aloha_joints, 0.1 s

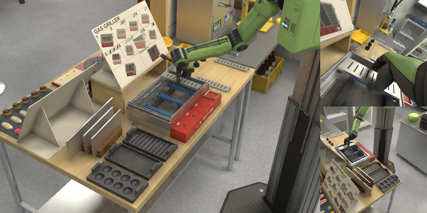R joints 2 30 80 -108 139, 329 -472 935, 8 -11 -99, -81 -58 0, 38, tips 14 21 124, 24 74 126, 6 74 125, -10 43 55. Torso joints 931. Base. Camera 1013 1046 2008, -28 -75 -60, -94 35 0
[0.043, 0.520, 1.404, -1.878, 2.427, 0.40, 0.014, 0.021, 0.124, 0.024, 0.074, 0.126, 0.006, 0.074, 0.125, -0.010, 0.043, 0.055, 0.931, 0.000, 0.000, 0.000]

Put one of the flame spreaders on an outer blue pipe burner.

[0.039, 0.514, 1.387, -1.854, 2.432, 0.25, 0.016, 0.043, 0.118, 0.023, 0.062, 0.123, 0.006, 0.064, 0.122, -0.010, 0.043, 0.055, 0.931, 0.000, 0.000, 0.000]
